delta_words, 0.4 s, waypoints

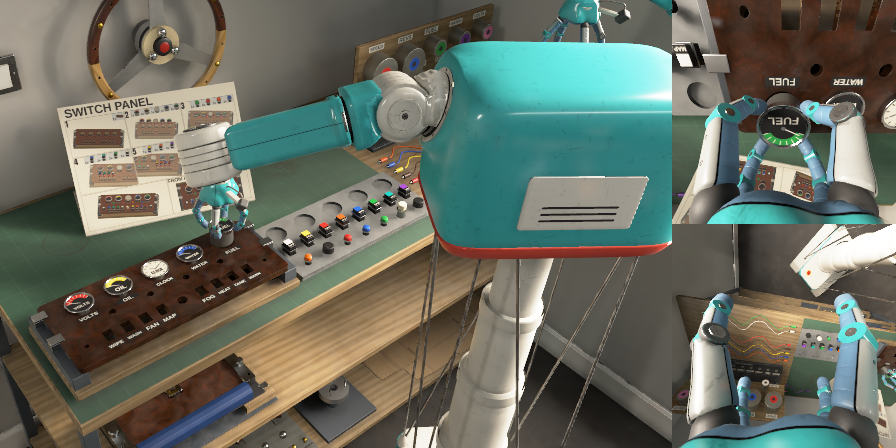R 536 637 1439, 0 100 0, -100 0 -9, 126, tips 0 -73 123, 72 0 123, 0 72 123, -72 0 123. L -195 994 1244, 0 100 0, -7 0 -100, 51, tips 0 32 123, 33 0 123, 0 -33 123, -32 0 123. Base. Camera 1111, 4 62 79, 100 -6 0

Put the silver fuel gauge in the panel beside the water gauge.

R right 0 L right 1 down 4 away 2 tipaway 0 close 15t500481494i472500489m500528489r527500490 B500500500
